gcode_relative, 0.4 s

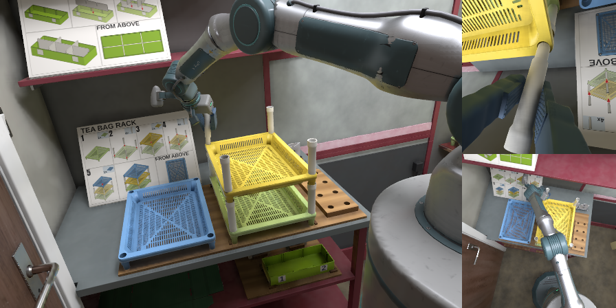R 866 47 242, 39 -42 -82, 72 69 -1, 19. Base. Camera -104 452 612, 81 -41 -42, -49 -87 -10

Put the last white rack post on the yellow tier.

G91 G1 X-9.5 Y8.4 Z-2.1 A-8.9 B-8.4 C0.7 S0.0
